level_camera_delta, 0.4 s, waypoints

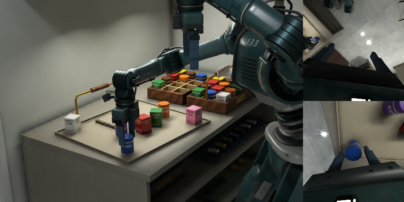R -106 713 1578, 0 100 -1, 43 0 90, 62. L 88 339 1229, 0 100 0, 7 0 -100, 110. Base. Camera 776, -1 35 94, 100 3 0

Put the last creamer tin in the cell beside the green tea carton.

R500501500500500500460 L500500500
